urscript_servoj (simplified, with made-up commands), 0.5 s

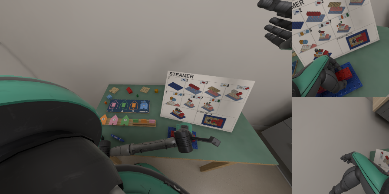R joints 71 44 -51 124 -162 61 -16, 553 -37 534, 58 80 15, 80 -53 -28, 96, tips 15 -12 123, 21 106 124, 4 106 125, -13 107 122, -28 104 102. L joints 6 14 -49 114 -19 -79 78, 386 -17 31, 10 -29 -95, -94 -35 1, 19, tips 15 -23 124, 15 -70 125, 7 -45 63, -10 -42 56, -22 -42 51. Torso joints 303. Base. Head 34 44. Camera 97 46 578, 55 40 -73, 56 -83 -4
right: servoj([1.2317, 0.7611, -0.8960, 2.1640, -2.8271, 1.0686, -0.2713])
right: rq_move(0)
right: set_thumb([0.015, -0.012, 0.123])
right: set_index([0.021, 0.106, 0.124])
right: set_middle([0.004, 0.106, 0.125])
right: set_ring([-0.013, 0.107, 0.122])
right: set_little([-0.028, 0.104, 0.102])
left: servoj([0.1069, 0.2367, -0.8480, 1.9906, -0.3341, -1.3713, 1.3538])
left: rq_move(203)
left: set_thumb([0.015, -0.023, 0.124])
left: set_index([0.015, -0.070, 0.125])
left: set_middle([0.007, -0.045, 0.063])
left: set_ring([-0.010, -0.042, 0.056])
left: set_little([-0.022, -0.042, 0.051])
set_torso([0.303])
set_base([0.000, 0.000, 0.0000])
set_head([0.5948, 0.7667])

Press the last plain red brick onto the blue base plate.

left: servoj([0.1184, 0.2251, -0.8537, 1.9926, -0.3413, -1.4063, 1.3372])
left: rq_move(185)
left: set_thumb([0.015, -0.018, 0.124])
left: set_index([0.015, -0.075, 0.125])
left: set_middle([0.007, -0.044, 0.074])
left: set_ring([-0.010, -0.040, 0.063])
left: set_little([-0.021, -0.039, 0.057])
set_base([0.000, 0.000, 0.0001])
